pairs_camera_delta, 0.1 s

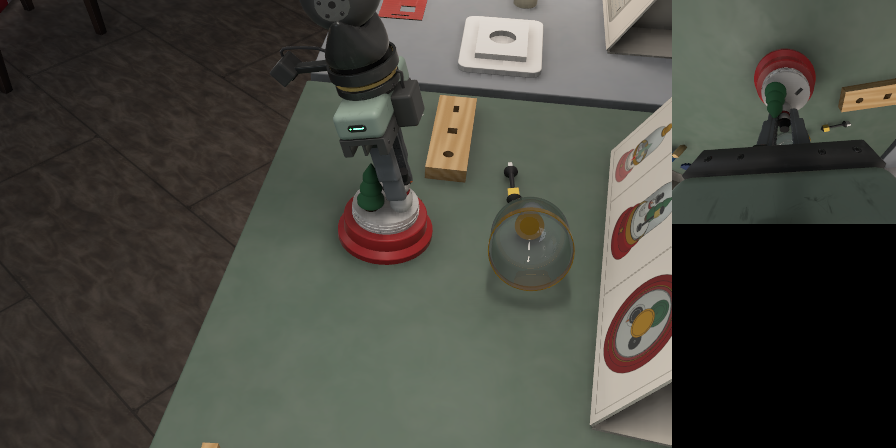R 66 -45 870, 28 76 59, 29 -65 70, 18. Camera 633, -2 -74 -67

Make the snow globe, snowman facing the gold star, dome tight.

position x=+0 y=+0 z=+1 rotation rx=+0.0 ry=-0.4 rz=-0.3 grip=+10
